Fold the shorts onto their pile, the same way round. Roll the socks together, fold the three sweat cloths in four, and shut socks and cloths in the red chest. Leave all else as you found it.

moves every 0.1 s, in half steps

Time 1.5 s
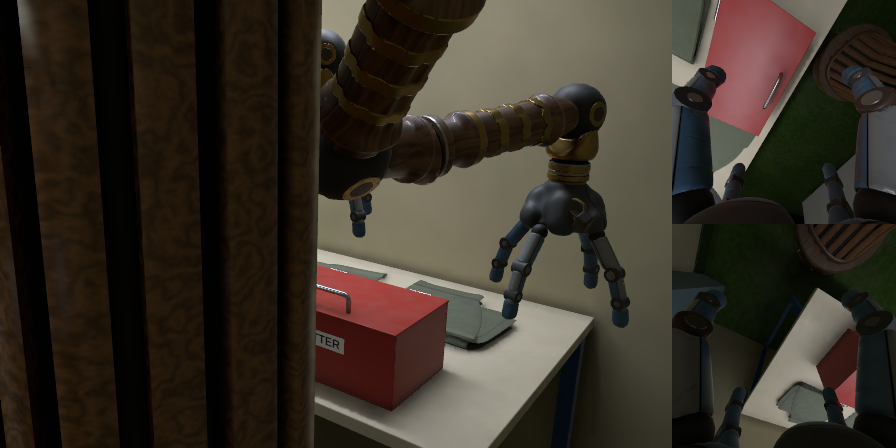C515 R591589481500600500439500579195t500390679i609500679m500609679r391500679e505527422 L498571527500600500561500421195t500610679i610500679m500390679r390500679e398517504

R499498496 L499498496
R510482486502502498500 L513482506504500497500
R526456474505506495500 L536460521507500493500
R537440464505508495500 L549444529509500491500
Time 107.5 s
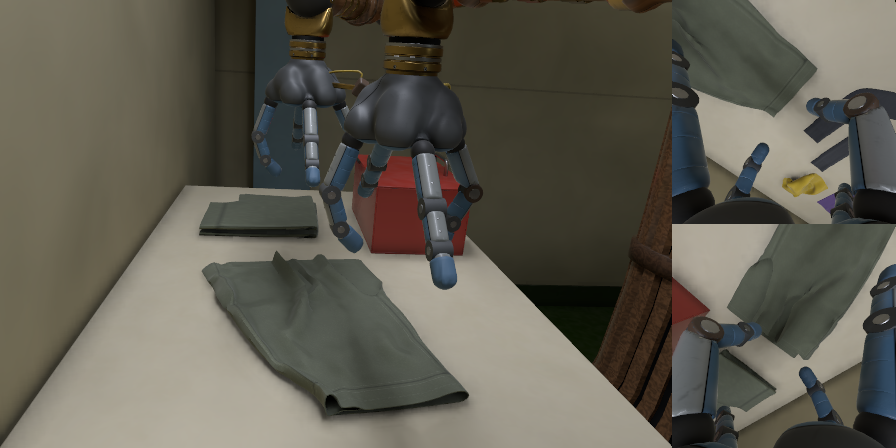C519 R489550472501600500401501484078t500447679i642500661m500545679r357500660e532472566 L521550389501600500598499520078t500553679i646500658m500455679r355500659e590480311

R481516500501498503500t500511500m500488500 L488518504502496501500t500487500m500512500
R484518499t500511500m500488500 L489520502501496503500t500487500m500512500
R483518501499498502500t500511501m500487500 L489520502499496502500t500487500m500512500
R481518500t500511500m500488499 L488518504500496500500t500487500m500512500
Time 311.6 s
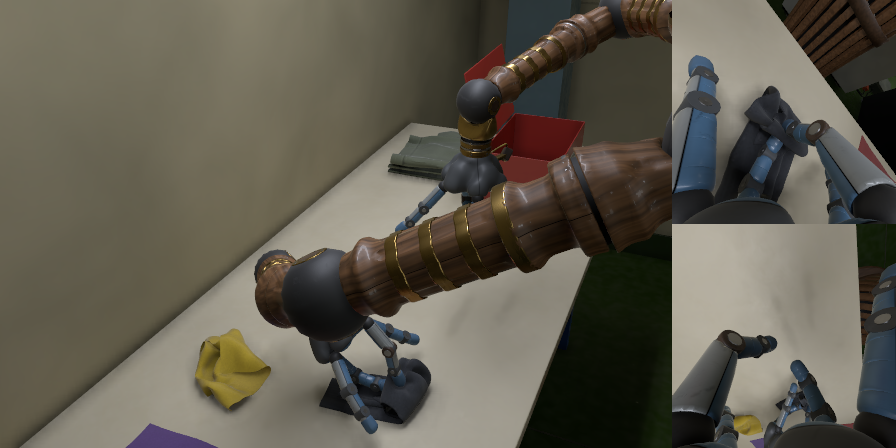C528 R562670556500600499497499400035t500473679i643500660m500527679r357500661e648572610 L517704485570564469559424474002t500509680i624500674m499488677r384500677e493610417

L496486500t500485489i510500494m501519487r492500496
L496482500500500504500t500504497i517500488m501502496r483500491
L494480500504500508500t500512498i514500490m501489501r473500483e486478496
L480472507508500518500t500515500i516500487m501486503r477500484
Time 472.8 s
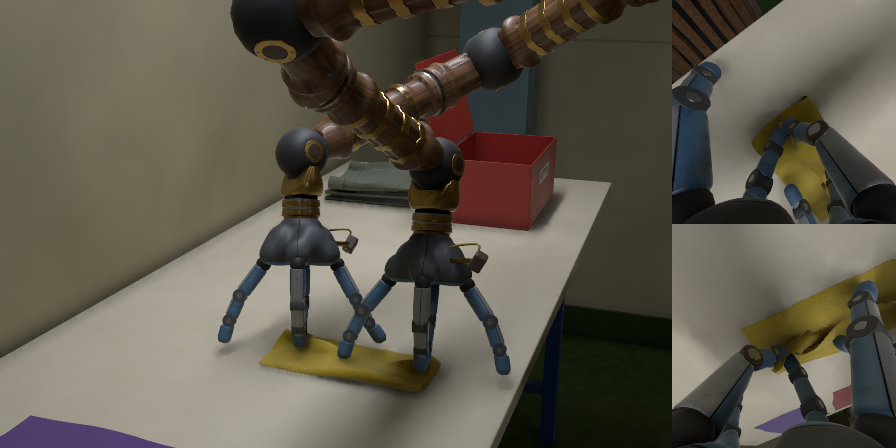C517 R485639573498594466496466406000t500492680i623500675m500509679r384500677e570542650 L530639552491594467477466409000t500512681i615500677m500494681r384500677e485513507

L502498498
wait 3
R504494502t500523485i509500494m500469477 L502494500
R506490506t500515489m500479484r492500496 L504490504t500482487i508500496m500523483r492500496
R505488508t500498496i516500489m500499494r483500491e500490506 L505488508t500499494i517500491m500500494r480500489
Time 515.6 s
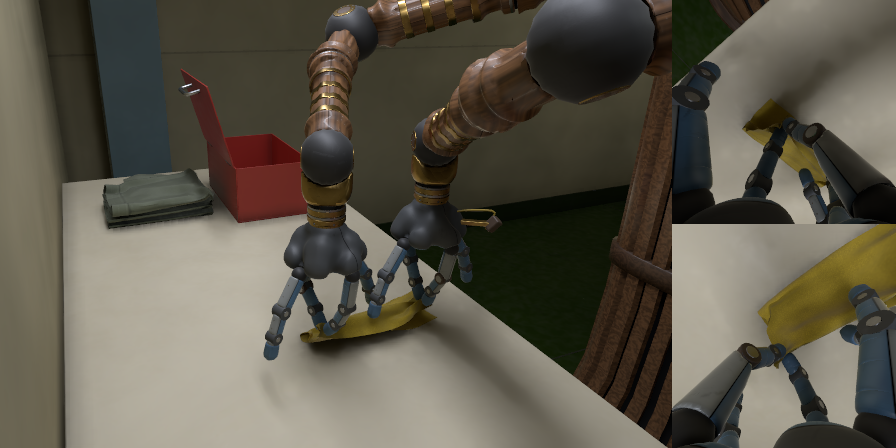C522 R500624454500600500572500431000t500490679i618500676m500510679r385500677e511516551 L544624481500600500559500419000t500512683i616500677m500494682r384500677e563507390

Ri498500501
R503498500
hold
R502498503
hold
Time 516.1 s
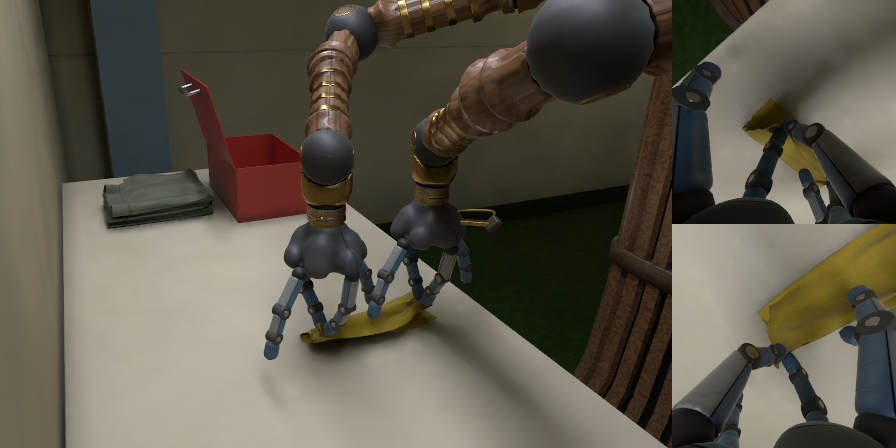C522 R500624454500600500572500431000t500490679i616500677m500510679r385500677e512516551 L544624481500600500559500419000t500512683i615500677m500494682r384500677e563507390

hold
hold
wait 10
R501494502 L501494502
R496474514 L497474512e493482511
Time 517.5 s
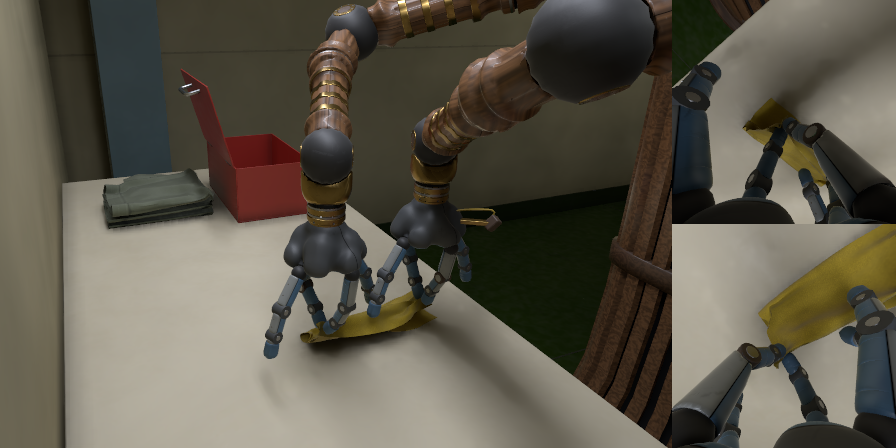C522 R500623455500600500572500431000t500490679i616500677m500510679r385500677e512516551 L544623481500600500559500419000t500512683i615500677m500494682r384500677e563507390

R490454529 L492454525
R486444537e499464537 L489446532
R486444537e499462534 L489446532
R486444534e501464533 L488444530
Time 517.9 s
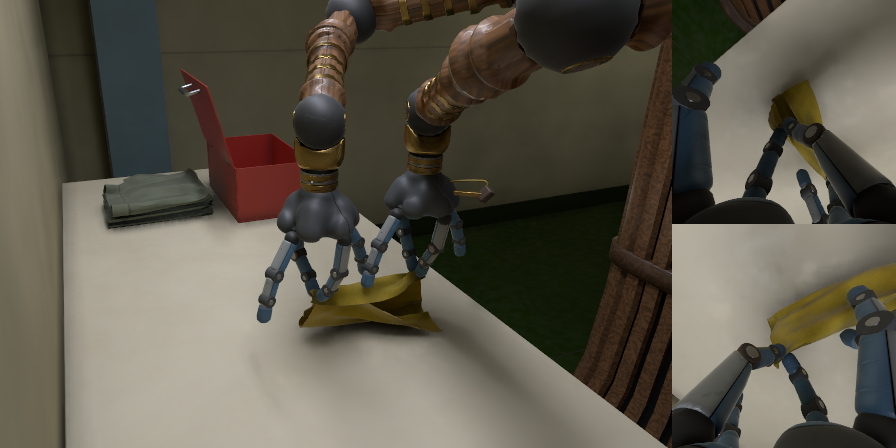C522 R496612463500600499572500431000t500490679i616500677m500510679r385500677e511508560 L541611488500600500559500419000t500512683i615500677m500494682r384500677e560500394

R487444531e501464530 L488446527
R490442526 L491442520
R492440519 L494438515
R492436516 L496438511e497468502
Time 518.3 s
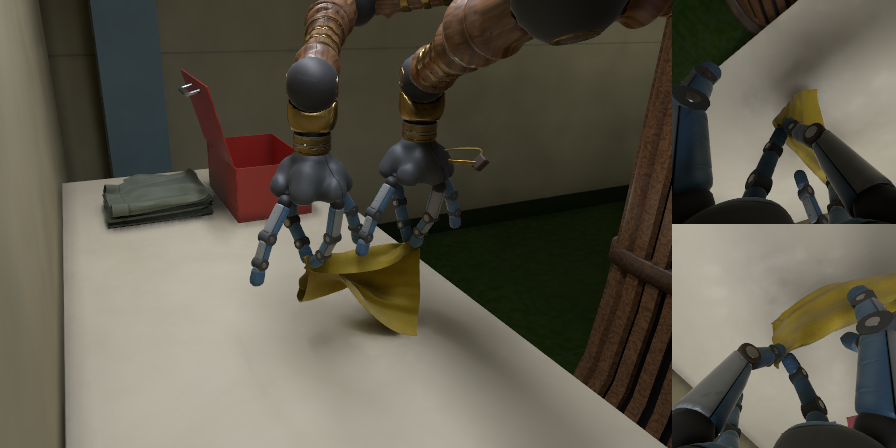C522 R493599468500600499572500431000t500490679i616500677m500510679r385500677e512500566 L538598493500600500559500419000t500512683i615500677m500494682r384500677e559494397

R494436515 L497438512e497464502
R494436518 L497438512e497464505
R495438517 L497438512e496466508
R492436516e504466517 L497436512
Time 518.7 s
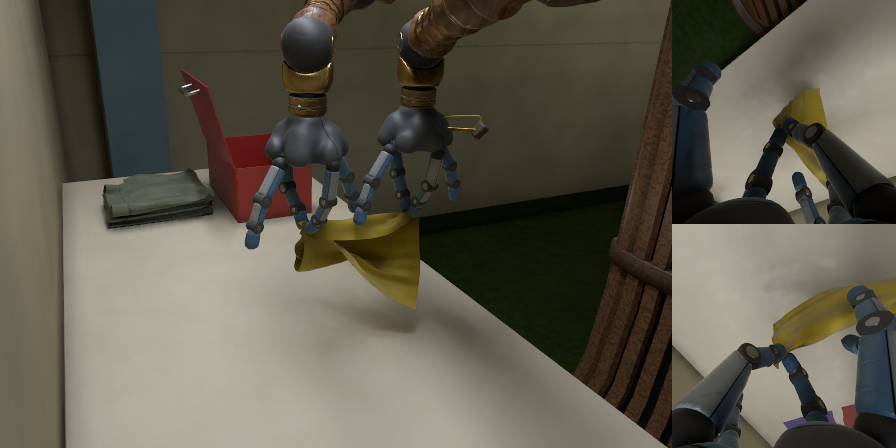C522 R492585472500600500572500431000t500490679i616500677m500510679r385500677e513492571 L537585496500600500559500419000t500512683i615500677m500494682r384500677e558485398

R495442517e504464515 L497440510
R497464510 L499464506
R503490500 L503490500
hold
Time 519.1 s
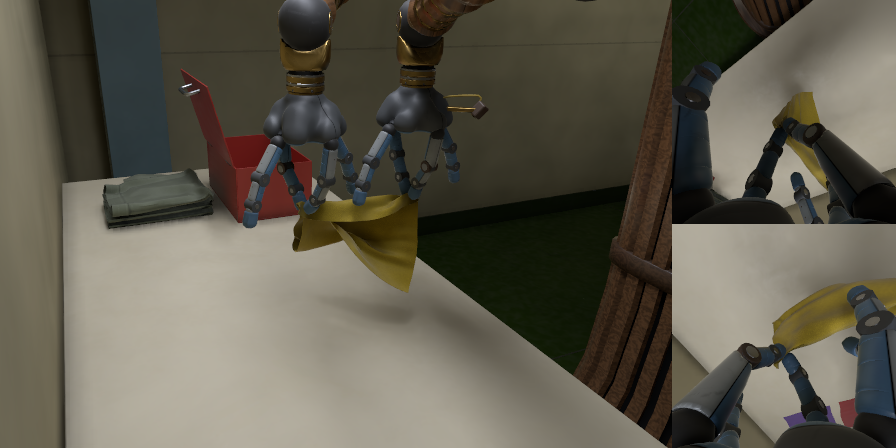C522 R491579474500600500572500431000t500490679i616500677m500510679r385500677e513487574 L537578497500600500559500419000t500512683i615500677m500494682r384500677e558480399

hold
L503500500
R503498500
hold
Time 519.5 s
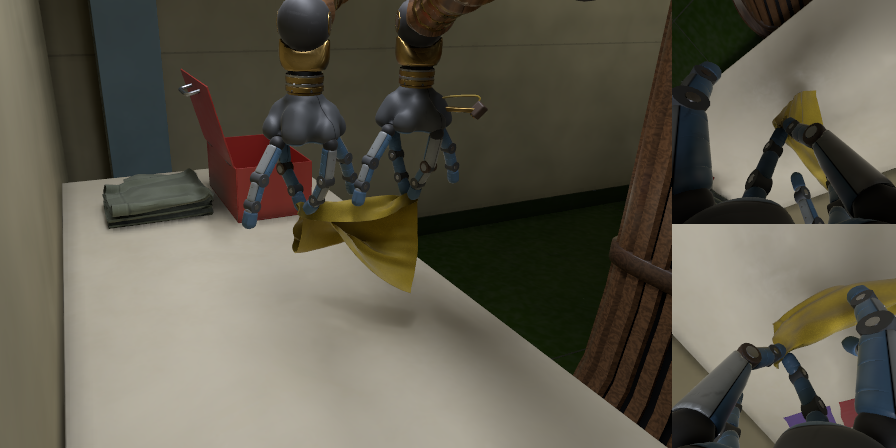C522 R491579474500600500572500431000t500490679i616500677m500510679r385500677e513487574 L536579497500600500559500419000t500512683i615500677m500494682r384500677e558481399

hold
L503498500
hold
hold
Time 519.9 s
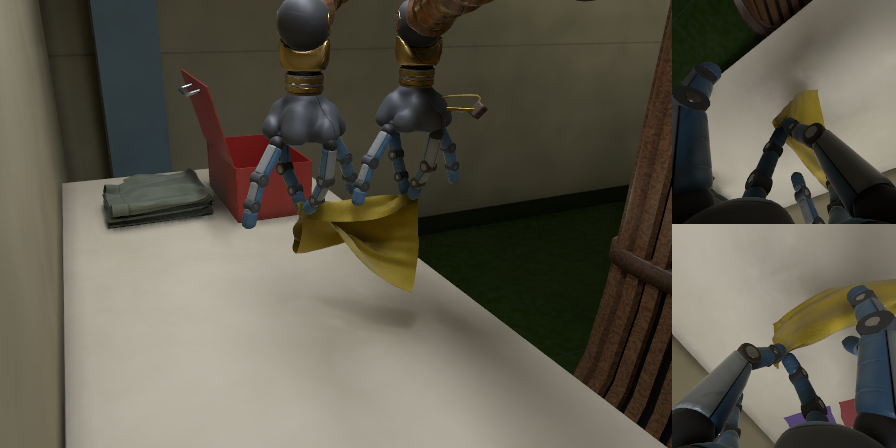C522 R490579474500600500572500431000t500490679i616500677m500510679r385500677e513487574 L536579497500600500559500419000t500512683i615500677m500494682r384500677e558481399

hold
hold
hold
hold
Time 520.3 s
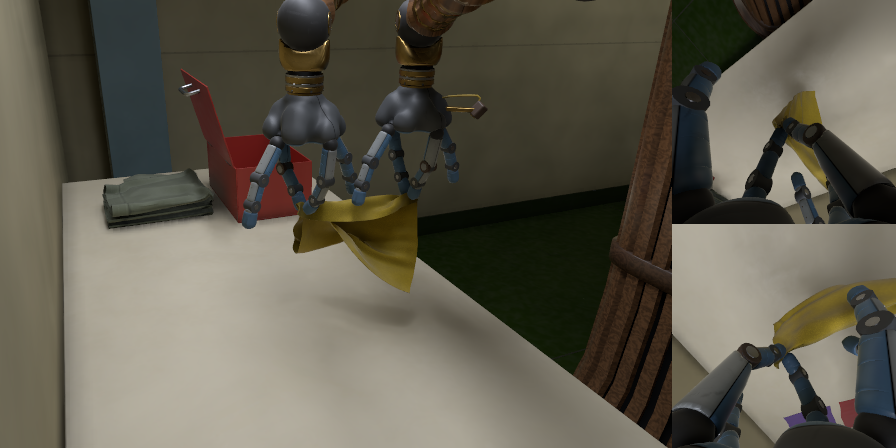C522 R490579474500600500572500431000t500490679i616500677m500510679r385500677e513487574 L536579497500600500559500419000t500512683i615500677m500494682r384500677e558481399

hold
hold
hold
hold
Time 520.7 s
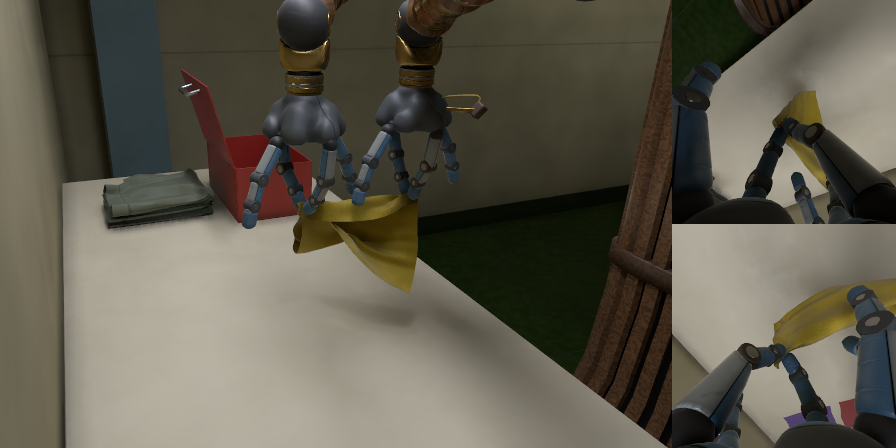C522 R490579474500600500572500431000t500490679i616500677m500510679r385500677e513487574 L536579497500600500559500419000t500512683i615500677m500494682r384500677e558481399

hold
hold
L503496498
R508494497 L505482491
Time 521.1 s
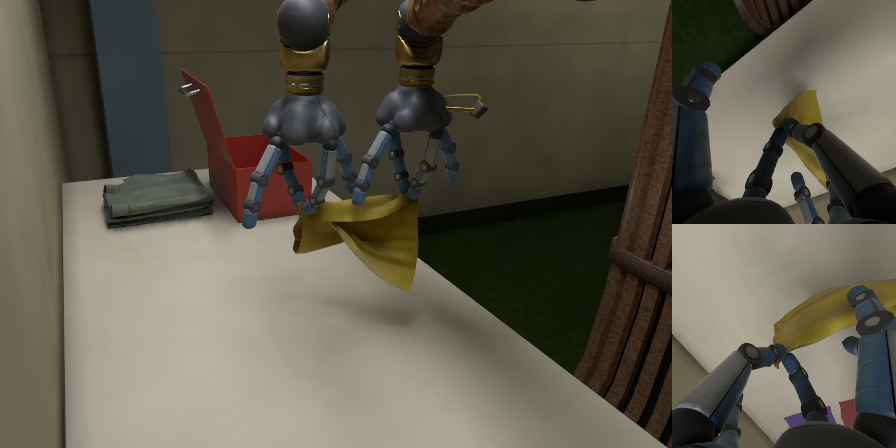C522 R491579474500600500572500431000t500490679i616500677m500510679r385500677e513487574 L536578497500600500559500419000t500512683i615500677m500494682r384500677e558480399

R512490496 L508468484
R513490494 L507462479
R513490494 L508462478
R512490496 L508462481
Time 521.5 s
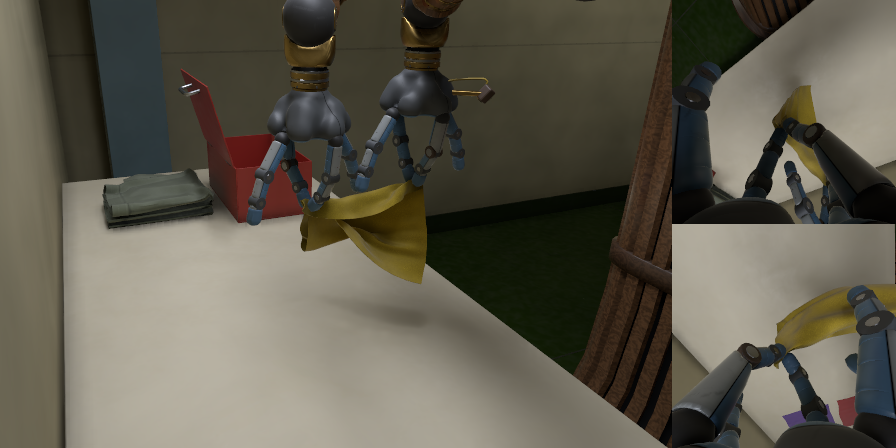C522 R493577473500600500572500431000t500490679i616500677m500510679r385500677e513486573 L538570493500600500559500419000t500512683i615500677m500494682r384500677e559477394

R512492496 L506464482
L505476491
L505492496
hold
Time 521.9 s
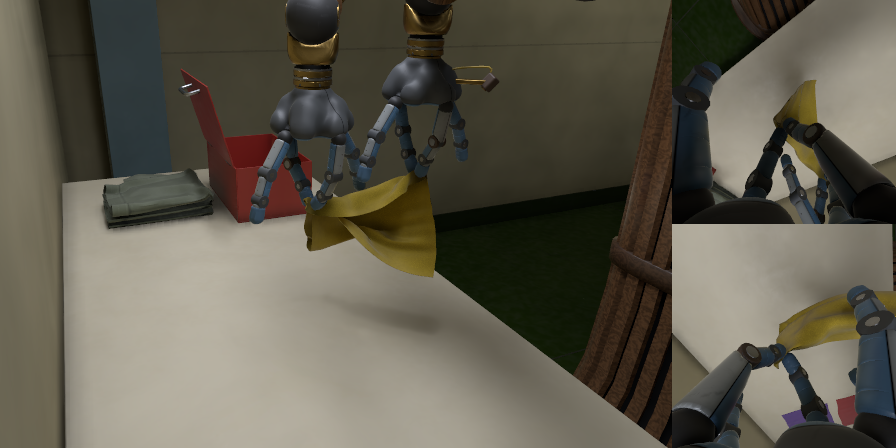C522 R494576473500600500572500431000t500490679i616500677m500510679r385500677e513486573 L538566491500600500559500419000t500512683i615500677m500494682r384500677e560474392

hold
hold
hold
L503498498
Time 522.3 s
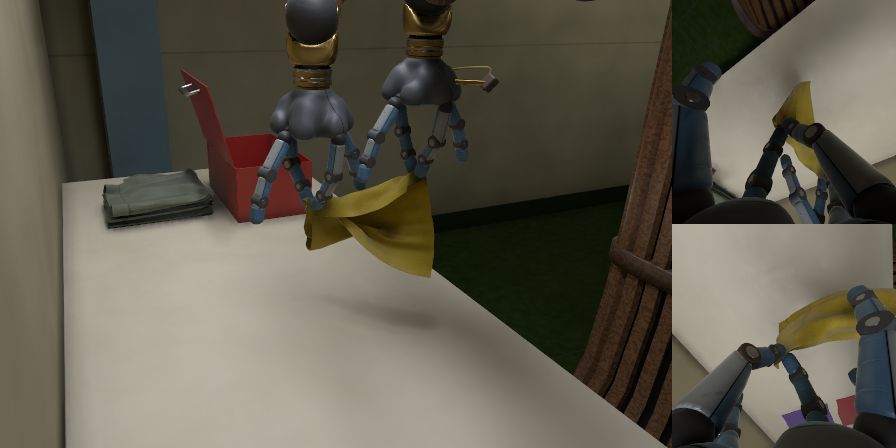C522 R494576473500600500572500431000t500490679i616500677m500510679r385500677e513486573 L538566491500600500559500419000t500512683i615500677m500493682r384500677e560474392

R503498498 L502498496
hold
hold
hold
hold
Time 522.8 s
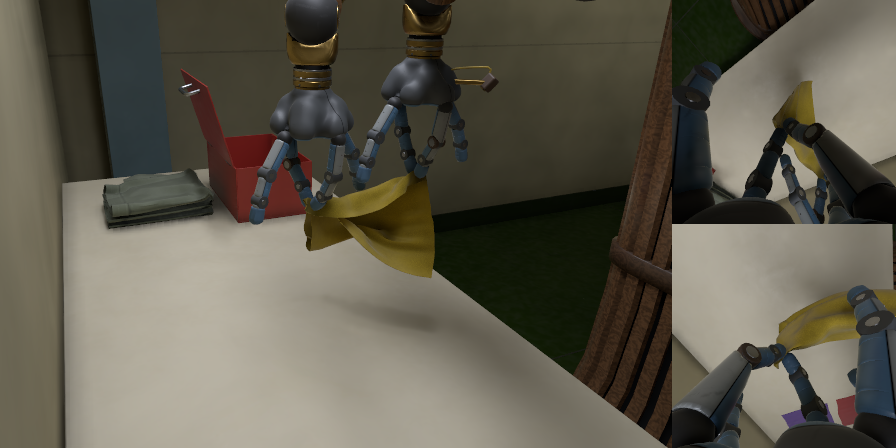C522 R494576473500600500572500431000t500490679i616500677m500510679r385500677e513486573 L538566491500600500559500419000t500512683i615500677m500493682r384500677e560474391

R500494497
R495492494t500515489i506500497m500477483r493500497
R492492493t500499496i517500491m500497494r480500489
R493494495t500485501i523500486m500513499
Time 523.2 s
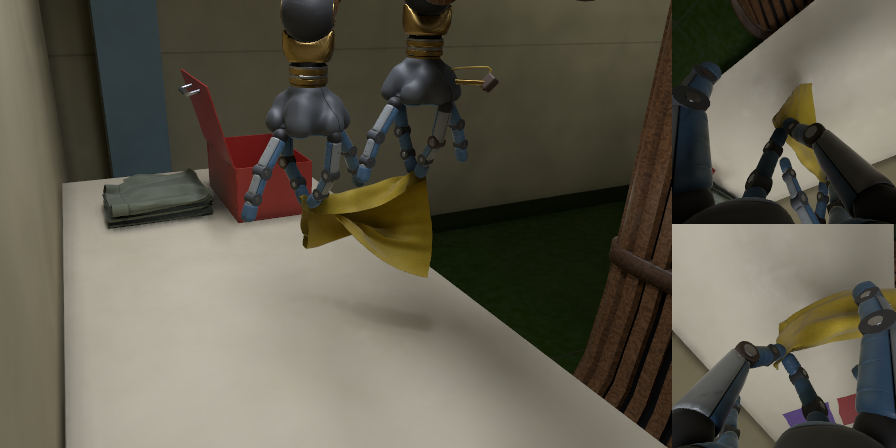C522 R492575472500600500572500431000t500489677i626500672m500509677r373500671e513486572 L538566490500600500559500419000t500512683i615500677m500493682r384500677e560474391

R498494497t500485501i521500486m500516501r480500487
Rt500485502i514500489m500518503r485500489
Rt500495500i510500492m500509502r489500491
Rt500499500m500502501
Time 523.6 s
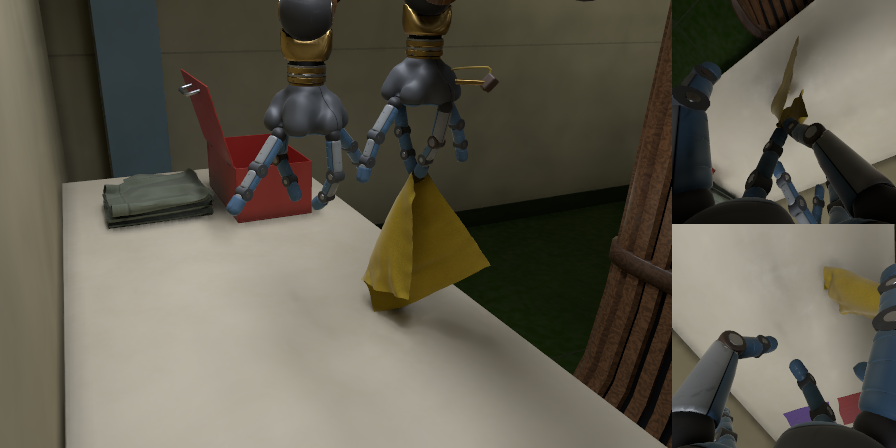C522 R491575472500600500572500431032t500474679i645500659m500526679r355500659e513485572 L538566491500600500559500419000t500512683i615500677m500493682r384500677e560474391

Rt500501500
R503498498m500499500r497500497
hold
hold
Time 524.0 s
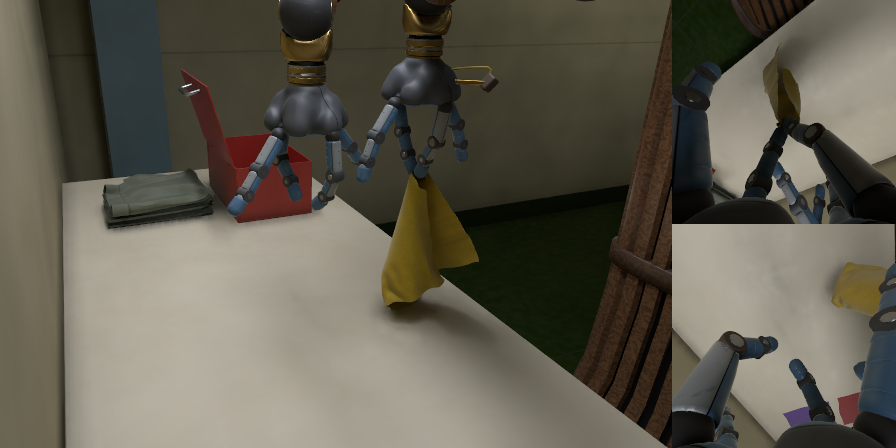C522 R491575471500600500572500431030t500475679i646500657m500525679r357500660e512485572 L538566490500600500559500419000t500511683i615500677m500493682r384500677e560474391

hold
hold
Rr496500496
hold
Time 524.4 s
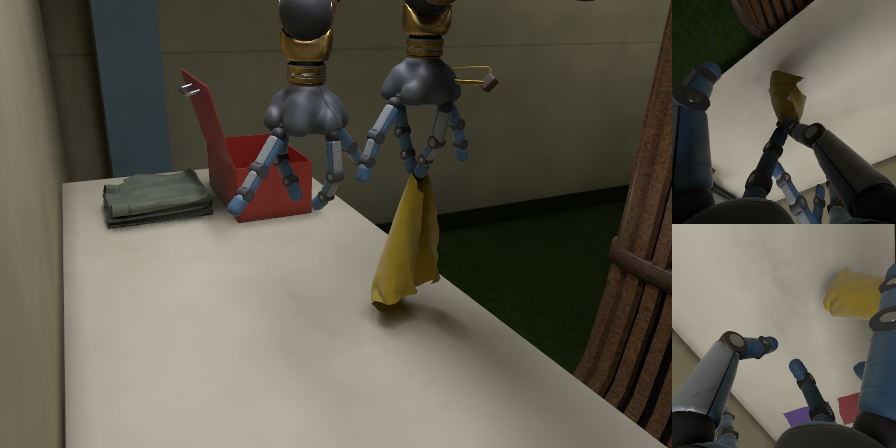C522 R491575471500600500572500431030t500475679i646500657m500525679r357500660e512485572 L538566491500600500559500419000t500511683i615500677m500493682r384500677e560474391

hold
hold
hold
hold
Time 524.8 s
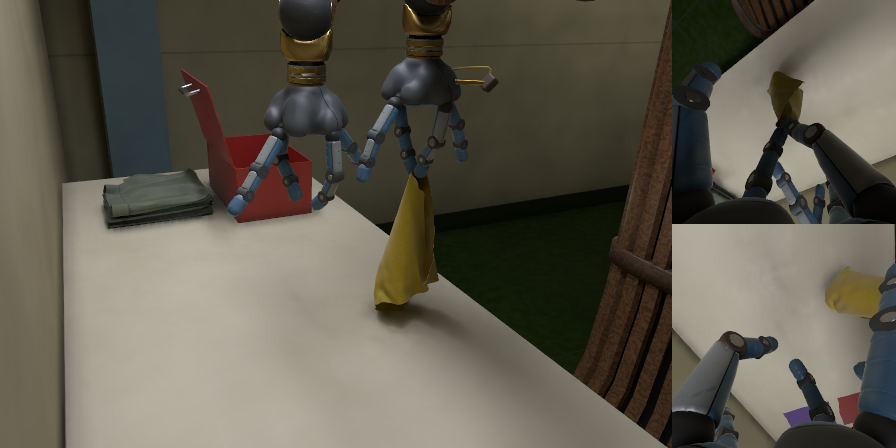C522 R491575471500600500572500431030t500475679i646500657m500525679r357500660e512485572 L538566491500600500559500419000t500511683i615500677m500493682r384500677e560474391

hold
hold
hold
hold
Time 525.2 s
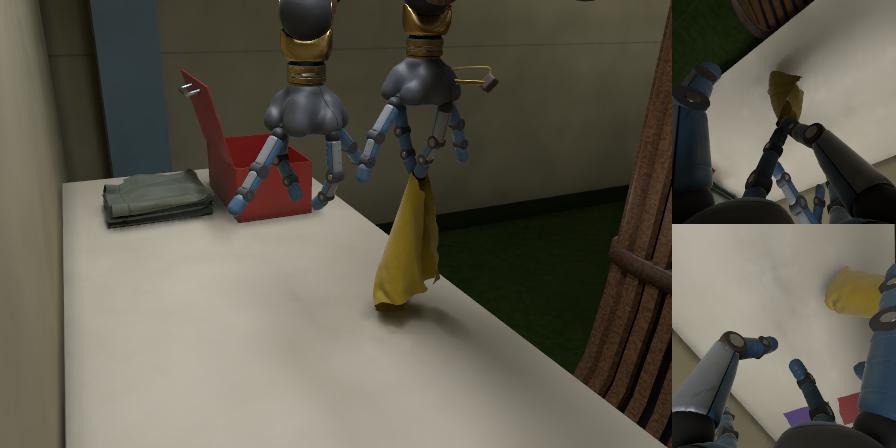C522 R491575471500600500572500431030t500475679i646500657m500525679r357500660e512485572 L538566491500600500559500419000t500511683i615500677m499493682r384500677e560474391

hold
hold
hold
hold
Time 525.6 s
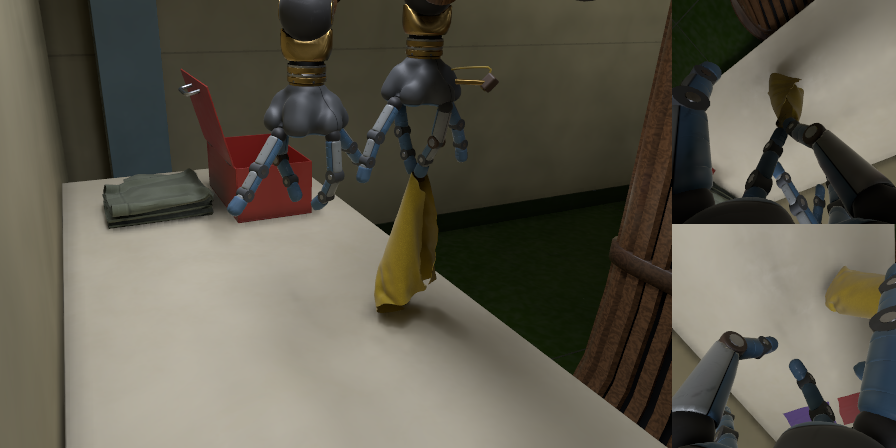C522 R491575471500600500572500431030t500475679i646500657m500525679r357500660e512485572 L538566491500600500559500419000t500511683i615500677m499493682r384500677e560474391

hold
hold
hold
hold
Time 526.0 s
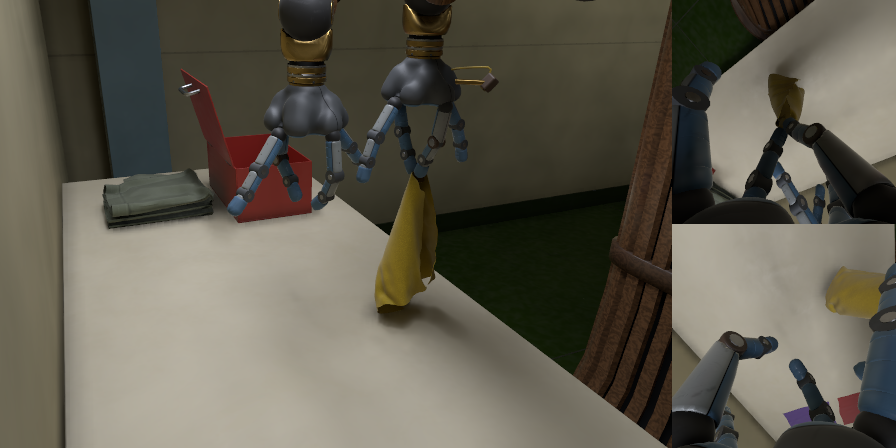C522 R491575471500600500572500431030t500475679i646500657m500525679r357500660e512485572 L538566491500600500559500419000t500511683i615500677m499493682r384500677e560474391

hold
hold
hold
hold
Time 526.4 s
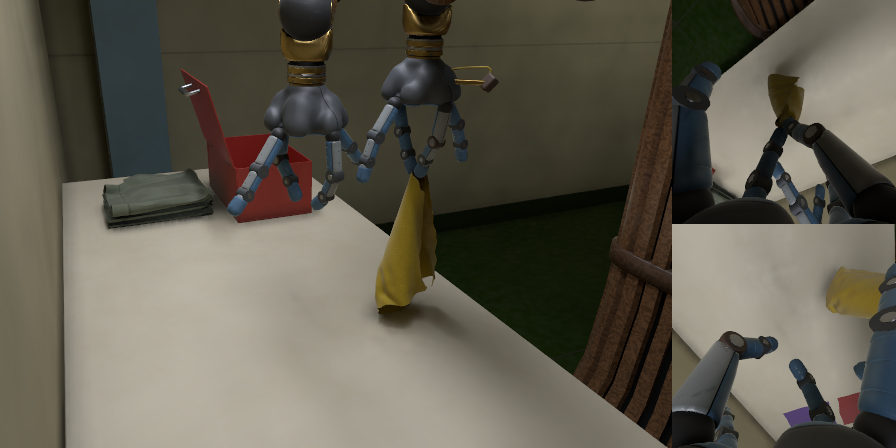C522 R491575471500600500572500431030t500475679i646500657m500525679r357500660e512485572 L538566491500600500559500419000t500511683i615500677m499493682r384500677e560474391

hold
hold
hold
hold
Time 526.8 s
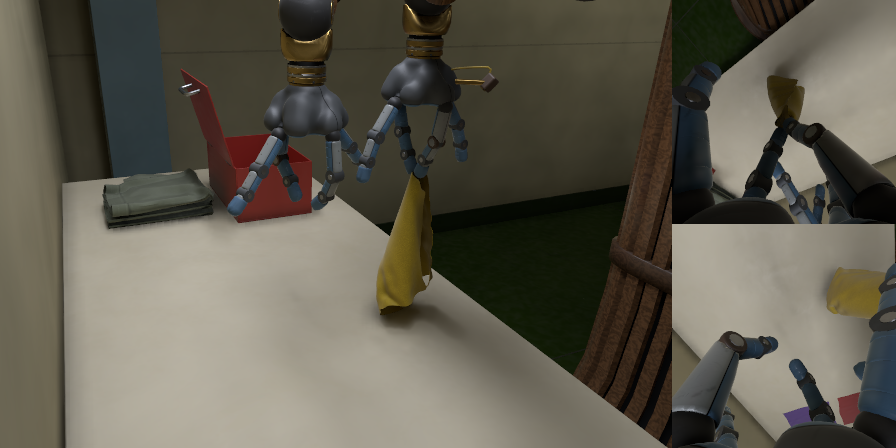C522 R491575471500600500572500431030t500475679i646500657m500525679r357500660e512485572 L538566491500600500559500419000t500511683i615500677m499493682r384500677e560474391

hold
hold
hold
hold
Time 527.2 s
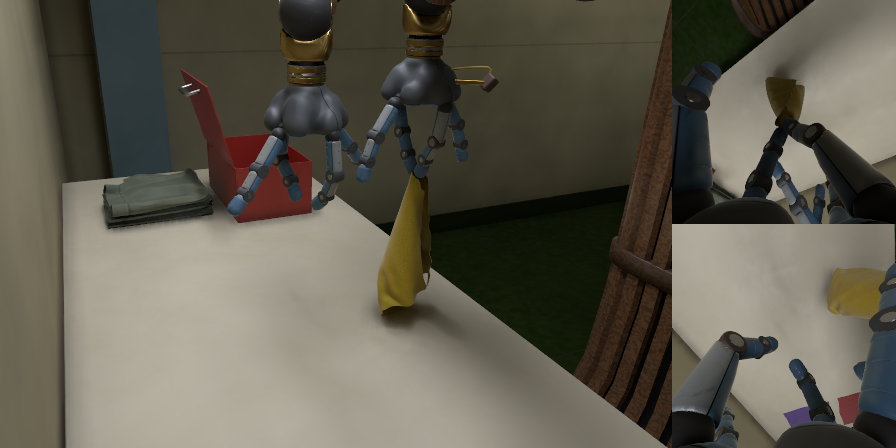C522 R491575471500600500572500431030t500475679i646500657m500525679r357500660e512485572 L538566491500600500559500419000t500511683i615500677m499493682r384500677e560474391

hold
hold
hold
hold
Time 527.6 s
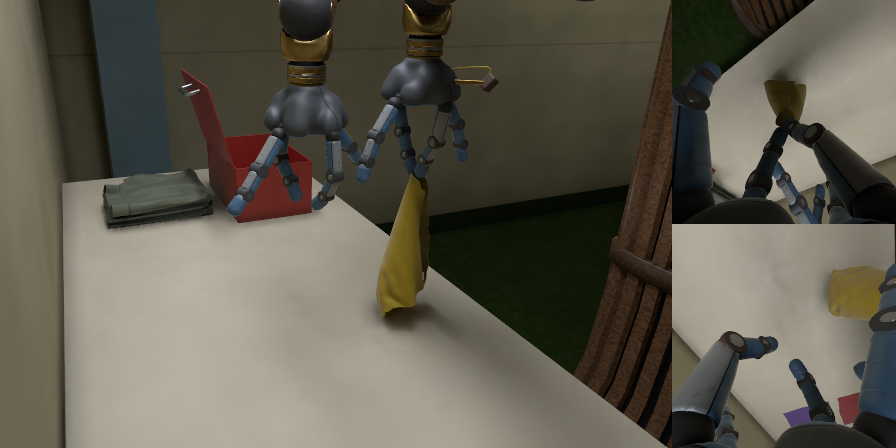C522 R491575471500600500572500431030t500475679i646500657m500525679r357500660e512485572 L538566491500600500559500419000t500511683i615500677m499494682r384500677e560474391

R500500503500506500500 L517482476
R495502507500514500500 L529466454e517476453
R495502507500516500500 L533460445500502500500e522470441
R497502505501514502500 L533460445e523474446
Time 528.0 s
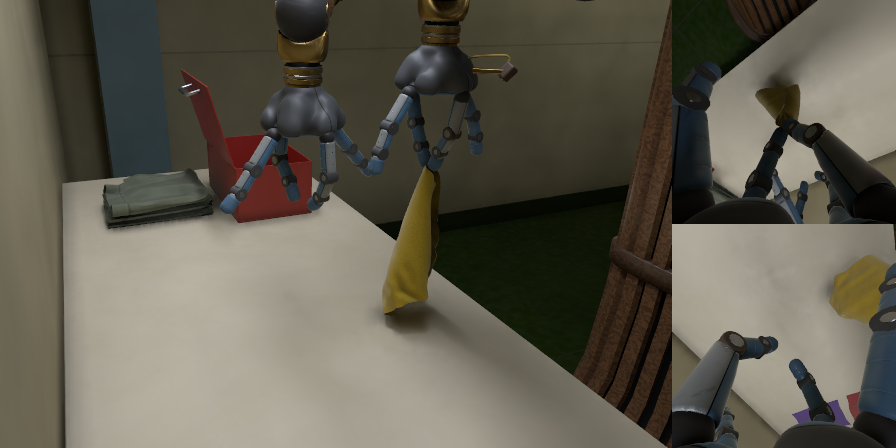C522 R490576473500600500565500424030t500475679i646500657m500525679r357500660e513486573 L543560481499600500558500419000t500511683i615500677m499494682r384500677e563469383

R496502508501514502500 L533460448500502500500e524476450
R495500509500516500500 L530462448e527476448
R499502506495522497500 L522470447e527484450
R503502500491528492500 L512476447499502498500e527488450
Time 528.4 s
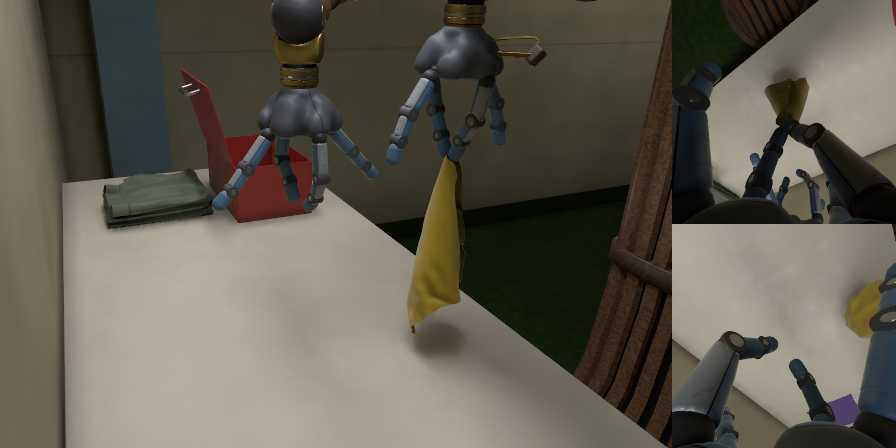C522 R489577474502600497553497415030t500475679i646500657m500525679r357500660e514488575 L548552470499600500558501418000t500511683i615500677m499494682r384500677e569464371

R504500499490532490500 L507478448e526490456
R506502498491532489500 L507480448499502498500e528492455
R507502499493532491500 L506480447e529492456
R507502499491532492500 L506480447500502500500e530492458
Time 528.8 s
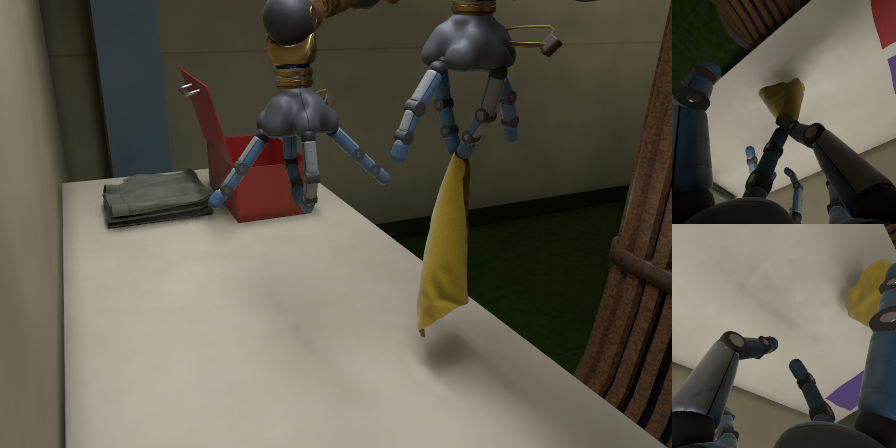C522 R490577474508599490530488405030t500475679i646500657m500525679r357500660e516492579 L549548458500600500556500417000t500511683i615500677m499494682r384500677e576461360

R507502499490530490500 L507480448500502500500e532492457
R507500499490530490500 L507480448500502500500e533492458
R507500499491532492500 L507480448e534494460
R507502499491532492500 L507480448499502498500e534492463
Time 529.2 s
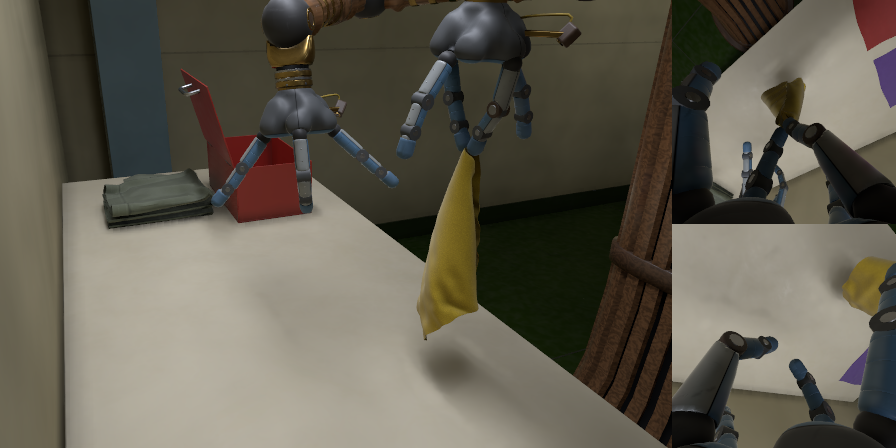C522 R491578473511597480505479402030t500475679i646500657m500525679r357500660e519497584 L550544447499600500555501417000t500511683i615500677m499494682r384500677e584459351

R507502499490532490500 L506480447499502498500
R507502499490532490500e515522519 L506480447500502500500
R507502499490530490500 L507480448500502500500
R509502498491530489500 L506480449
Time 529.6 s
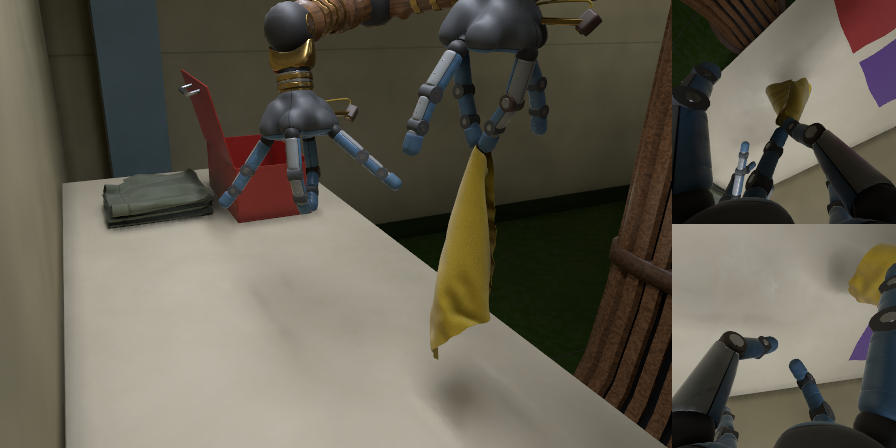C522 R492579473512595470479473406030t500475679i646500657m500525679r357500660e523502590 L551539435500600500554501416000t500511683i615500677m499494682r384500677e593457342

R516502488488526484500 L501484453500502500500
R525504477484520480500 L495488458
R527504473484516477500 L490492462e520496484
R529504472483516475500 L490492462497502500500
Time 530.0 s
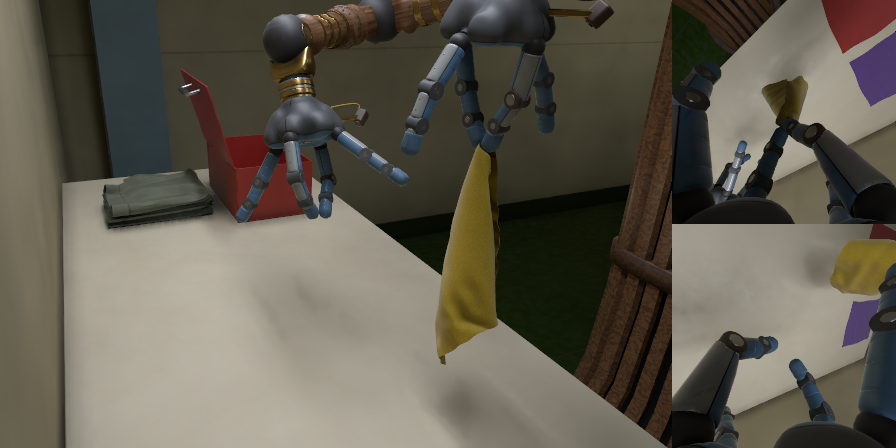C522 R497579468522588457460468414030t500475679i646500657m500525679r357500660e527511592 L549537426500600500553500415000t500511683i615500677m499494681r384500677e600456336

R529504472483518475500 L492492461
R530506473484518477500e520550502 L492490461500502500500
R530504473483518478500e521548501 L492490461
R532504472481518477500e526554500 L493492459
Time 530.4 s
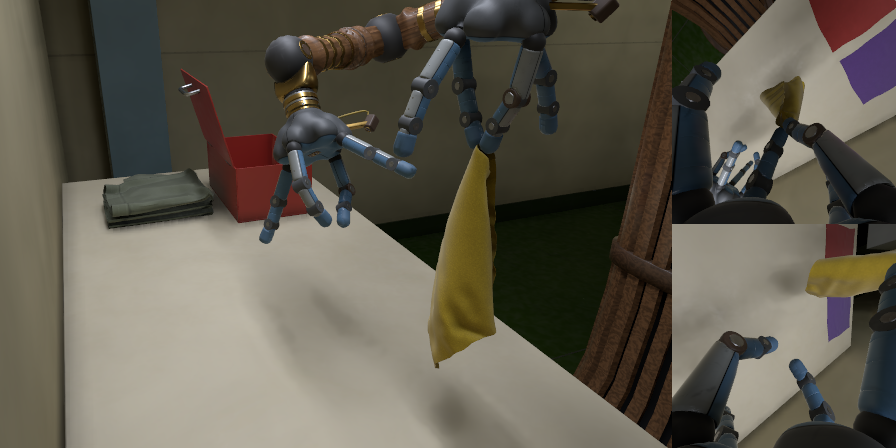C522 R503580461529577443443467425030t500475679i646500657m500525679r357500660e532521593 L546535418500600500551500414000t500511683i615500677m499494681r384500677e605456332

R530504471481518477500 L493492462498502501500
R530506473484516477500 L493490462
R530506473483516475500 L491490463500502500500
R530506473481518477500 L492492461
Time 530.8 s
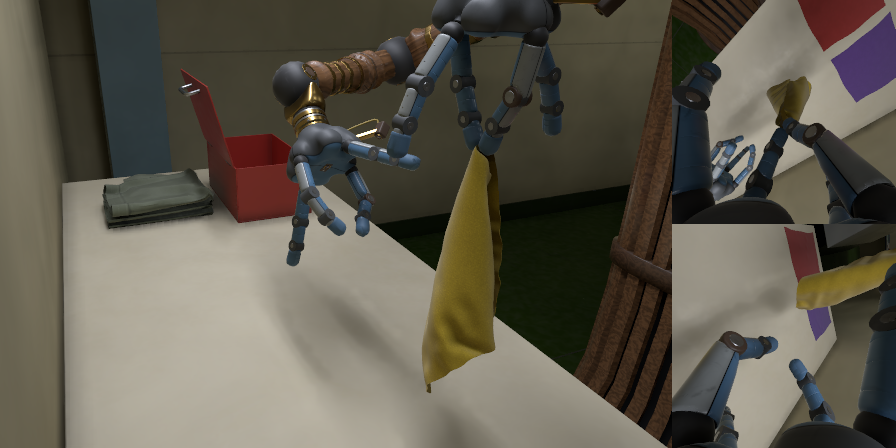C522 R510581455534562430427470438030t500475679i646500657m500525679r357500660e539534593 L544534409500600500550500413000t500511683i615500677m498494681r384500677e610457329

R530506473483518478500 L492492461
R532506472484518477500e537554496 L492490461498502501500e518498491
R532506472483518475500e541554493 L492490461e517498492
R532506472481518477500 L493492462500502500500e515502490
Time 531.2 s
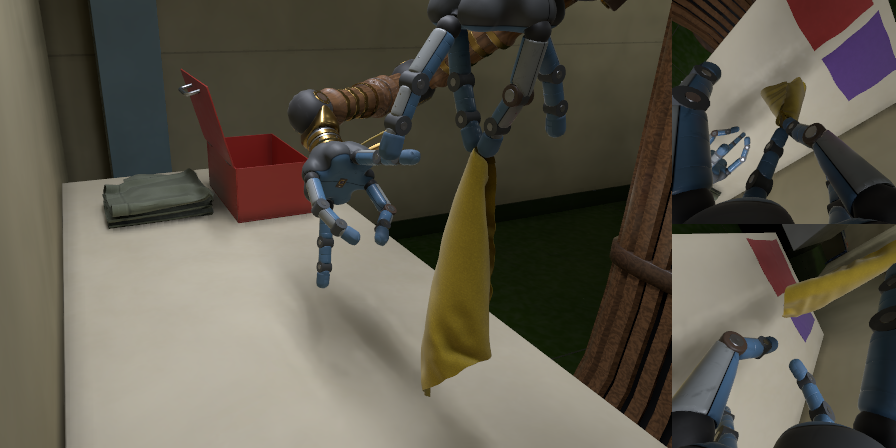C522 R516582449534546418415478453030t500475679i646500657m500525679r357500660e549546594 L541532401500600500549500413000t500511683i615500677m498494681r384500677e614457326

R532506472484518477500 L493492462500502500500
R530506473484518477500 L492492461
R532506472484518477500 L490490462498502501500
R530504473483516478500 L493492465
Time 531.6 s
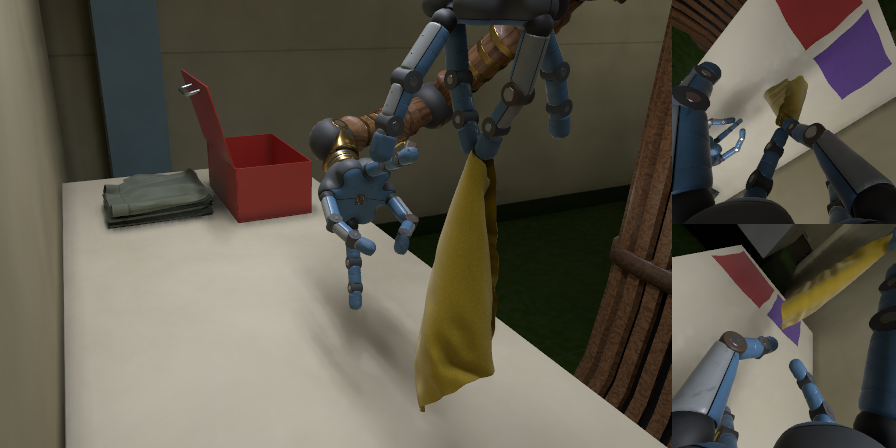C522 R522583442529530409406489467030t500475679i646500657m500525679r357500660e561559592 L539530392500600500547500412000t500511683i615500677m498494681r384500677e618457324

R519502485490510487500 L498494478t500470481
hold
R501498502500500500500
L501500502
